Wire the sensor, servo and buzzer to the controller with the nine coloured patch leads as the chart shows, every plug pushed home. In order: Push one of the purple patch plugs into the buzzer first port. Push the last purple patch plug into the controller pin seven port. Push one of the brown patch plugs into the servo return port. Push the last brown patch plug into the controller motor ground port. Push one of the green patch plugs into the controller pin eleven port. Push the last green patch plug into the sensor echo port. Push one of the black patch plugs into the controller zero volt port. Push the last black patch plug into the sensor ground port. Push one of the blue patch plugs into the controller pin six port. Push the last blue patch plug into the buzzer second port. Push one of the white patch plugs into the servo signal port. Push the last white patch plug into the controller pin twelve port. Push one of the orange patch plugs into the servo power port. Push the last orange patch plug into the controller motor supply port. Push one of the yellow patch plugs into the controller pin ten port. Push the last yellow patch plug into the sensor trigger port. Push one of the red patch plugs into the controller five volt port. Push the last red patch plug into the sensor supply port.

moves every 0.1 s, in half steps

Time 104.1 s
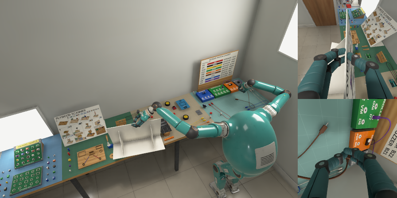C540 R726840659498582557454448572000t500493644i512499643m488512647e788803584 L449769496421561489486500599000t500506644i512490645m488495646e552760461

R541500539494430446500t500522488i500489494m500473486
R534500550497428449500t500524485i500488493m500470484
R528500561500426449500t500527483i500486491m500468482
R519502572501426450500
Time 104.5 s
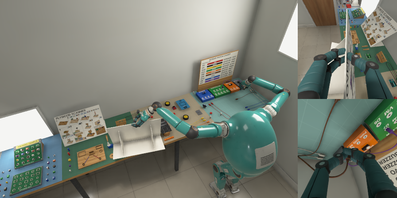C540 R733840669500584554413473542000t500493644i512497642m488512647e787801586 L449769496421561489486500599000t500506644i512490645m488495646e552760461

R512504578502426452500m500467481
R500510578502434458500
R489520572502444463500
R486528553503460473500
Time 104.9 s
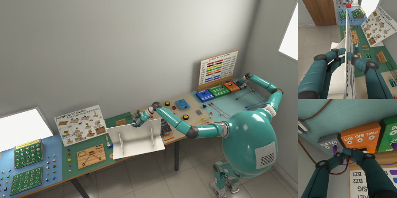C540 R733843687500584554401506491000t500494644i512497642m488512647e778806595 L449769496421561489486500599000t500506644i512490645m488495646e552760461

R490530533502478485500
R496522514
R498510504t500521488i500491495m500471484
Rt500515492i500495497m500475487
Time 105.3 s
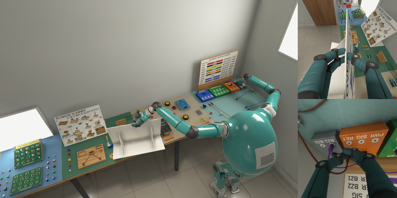C540 R732847690500584555402510485000t500493644i512497642m488512647e775809598 L449769496421561489486500599000t500506644i512490645m488495646e552760461

Rt500509496i500499500m500479490
Ri500499500
hold
hold
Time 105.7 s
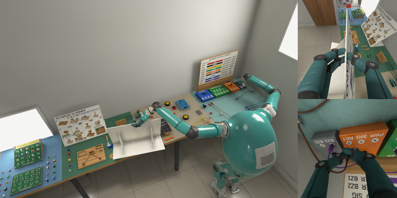C540 R732847690500584555402510485000t500492645i512498643m488512647e775809598 L449769496421561489487500599000t500506644i512490645m488495646e552760461

R500508500500500497500
R499514499500500494500
R499516499499500496500
R500514500499500496500
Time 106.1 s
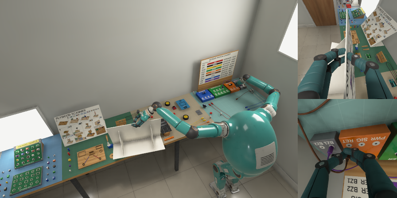C540 R732849690502584555402513485000t500492645i512498643m488512647e774810598 L449769496421561489486500599000t500506644i512490645m488495646e552760461

R500512500
R500510500
R500510500
R500508500t500513494i500497498m500479490
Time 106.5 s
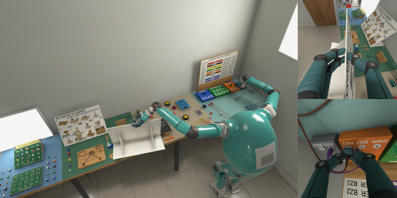C540 R732851690503584554402514485000t500492645i512498643m488512647e774810598 L449769496421561489486500599000t500506644i512490645m488495646e552760461

Rt500516492i500494496m500476488
Rt500520490i500492495m500474486
Rt500522488i500490494m500472485
Rt500525485i500488493m500469483
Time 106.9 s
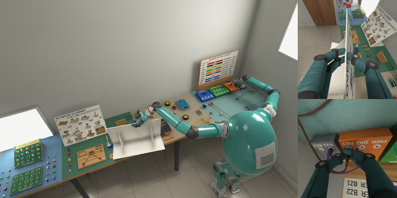C540 R732852690503584555402514485000t500492645i512497642m488512647e774811598 L449769496421561489486500599000t500506644i512490645m488495646e552760461

R500506500t500527483i500487492m500467481
R501514501
R501520501m500467480
R501526501t500526484
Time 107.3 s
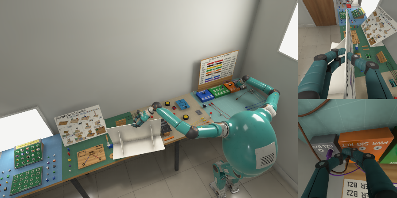C540 R732853690503583555402514485000t500493644i512496641m488512647e774811598 L449769496421561489486500599000t500506644i512490645m488495646e552760461

R503528500
R503534500
R503538500
R503532500t500529480m500471485
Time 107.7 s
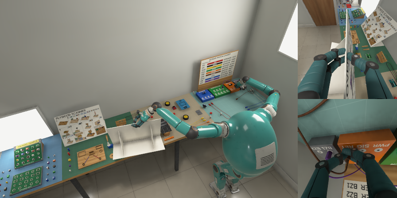C540 R732855690503583556402514485000t500493644i512496641m488512647e774812597 L449769496421561490486500599000t500506644i512490645m488495646e552760461

hold
R503530500494500500500
hold
hold
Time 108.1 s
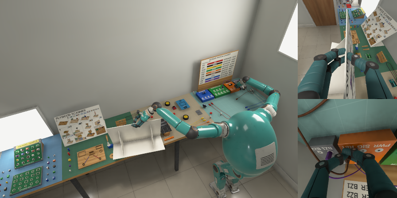C540 R732855690503583556402513485000t500495643i512496641m488513647e774812597 L449769496421561489487500599000t500506644i512490645m488495646e552760461

hold
R500522500
R499514499
hold
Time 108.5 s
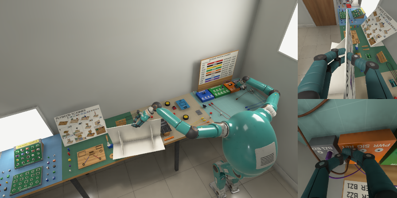C540 R732855690503583556402513485000t500495643i512496641m488513647e774812597 L449769496421561489487500599000t500506644i512490645m488495646e552760461

hold
hold
R500510500t500521487i500491494m500476489
R500504500t500508496i500497498m500491497
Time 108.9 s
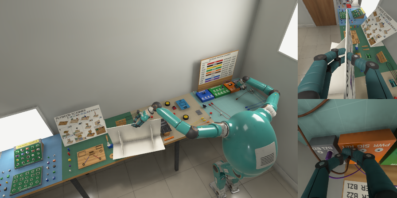C540 R732854690503584555402513485000t500494643i512496641m488513647e774812598 L449769496421561489486500599000t500506644i512490645m488495646e552760461

R499500499t500499500i500501500m500501500
R500498500t500498500i500502500m500502500
Rt500498499i500503500m500503499
R501496499t500497499i500504500m500504499
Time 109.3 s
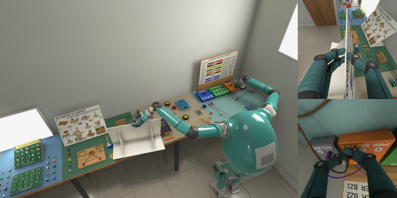C540 R732854690503584554402513485000t500491643i512498641m488516648e774812598 L449769496421561489486500599000t500506644i512490645m488495646e552760461

R501478489t500494501i500514503m500504499
R501460477498500504500t500493502i500516505
R501452459491506519500t500494502i500515505m500499500
R498454445481514539500t500496501i500509503
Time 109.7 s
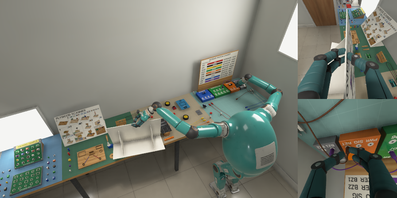C540 R732847685499585552401507486013t500485644i512512645m488519647e777808595 L449769496421561489486500599000t500506644i512490645m488495646e552760461

R497466443467522556500t500497501
R495484450456528567500i500503501
R491496454446532568500e512504486
R488500454440530565500
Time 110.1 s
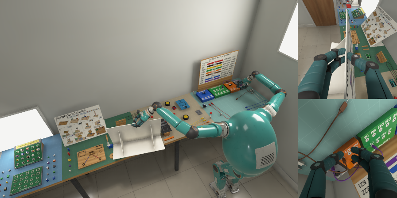C540 R729842671461589525411457516018t500482645i512517646m488517647e783806591 L449769496421561490487500599000t500506644i512490645m488495646e552760461

R486500448435528559500
R484506444429526553500
R482512441424524547500
R482520441423520543500
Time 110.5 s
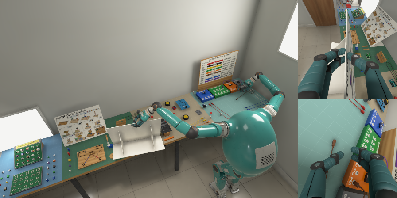C540 R724844658431572492439447559018t500482645i512517647m488517647e782812591 L449769496421561489487500599000t500506644i512490645m488495646e552760461

R481532447428514533500
R485544454438508524500
R489546470460504515500
R495542483480502507500
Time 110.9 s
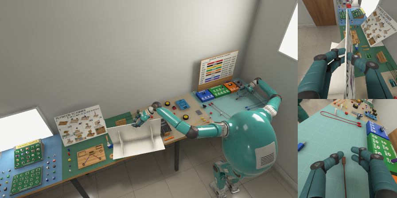C540 R721851650420553473450464579018t500482645i512517647m488517647e778822591 L449769496421561489487500599000t500506644i512490645m488495646e552760461

R499524493491500502500
hold
hold
R498512504501498499500
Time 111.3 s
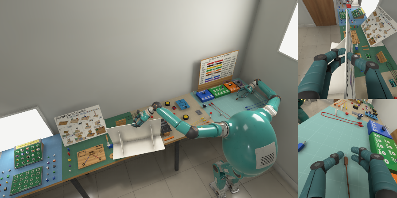C540 R721854649419551471451467580018t500482645i512517647m488517647e777824591 L449769496421561489486500599000t500506644i512490645m488495646e552760461

R495526507503496500500
R495534507
R497534508501496499500
R497528506
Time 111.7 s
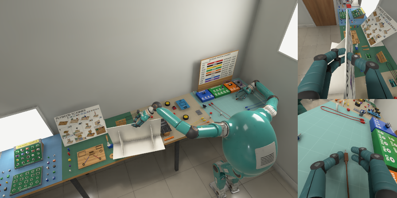C540 R720861651420552470448466578018t500482645i512517647m488517647e774826594 L449769496421561489486500599000t500506644i512490645m488495646e552760461

R499524501
R501518501
R501512501
hold
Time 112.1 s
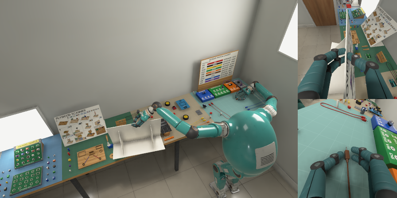C540 R720864651420552469448466578018t500482645i512517647m488517647e772828594 L449769496421561489486500599000t500506644i512490645m488495646e552760461

hold
Rt500504500i500495500m500494500
hold
R500502500t500504500i500495500
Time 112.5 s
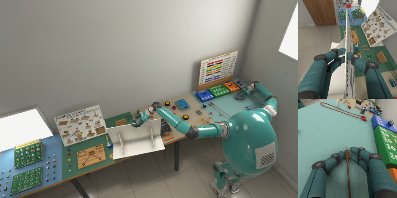C540 R720864651420552470448466578012t500485645i512514647m488514647e772828594 L449769496421561489486500599000t500506644i512490645m488495646e552760461

Rt500504500i500495500m500494500
Rt500504500i500495500m500494500
Rt500499500i500495500m500499499
Ri500495500
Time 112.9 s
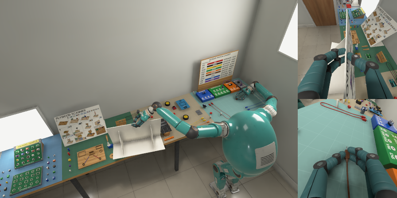C540 R720864651420552470448466578006t500486646i512508647m488511647e772828594 L449769496421561489486500599000t500506644i512490645m488495646e552760461

Rt500506497i500496498m500493497
Rt500519492i500488494m500484494
Rt500522490i500488493m500482493 Li500518491m500530479
R500488500t500518492e507490499
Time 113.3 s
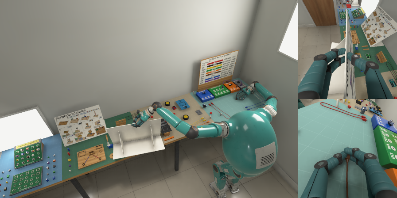C540 R720864651420552470448466578000t500492644i512500643m488512648e772828594 L449769496421561489486500599000t500506644i512490645m488495646e552760461

R500466500m500479491e513480499
R506440500501504499500t500516492i500494497m500478490e523468493
R513416502507510493500m500477490
R524400508513522485500t500517491i500493497m500477489
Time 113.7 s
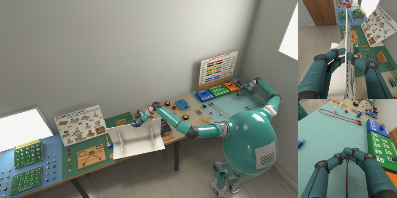C540 R722849651421556476451465580000t500492644i512499642m488512648e777821592 L449769496421561489486500599000t500506644i512490645m488495646e552760460

R536392516521534476500m500476489
R540390526527542467500t500519490i500492496
R539392540530546462500t500520488i500491495m500474487
R536400554530546462500t500521488
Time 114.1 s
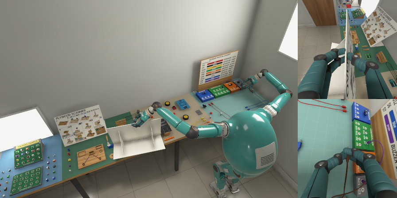C540 R731826659437576513467458585000t500492644i512498642m488511648e789801583 L450769496421560489487500599000t500506644i512490645m488495646e552760461

R534408564527546462500i500491495m500473487
R530414572526542463500t500523487i500490494m500472486
R527416581525536462500t500525485i500488493m500470484
R521424586526522460500t500527482i500486491m500468482e437502571
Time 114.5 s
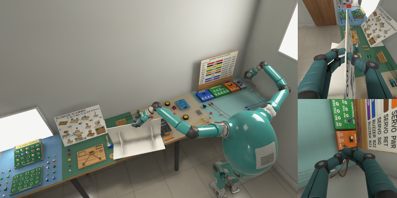C540 R737810674464584540479451584000t500492644i512497642m488511648e785791587 L449769496421560489486500599000t500506644i512490645m488495646e552760461

R517428593528498453500
R512440594527472446500t500527483
R504454588523448444500m500467481
R498474578518430446500
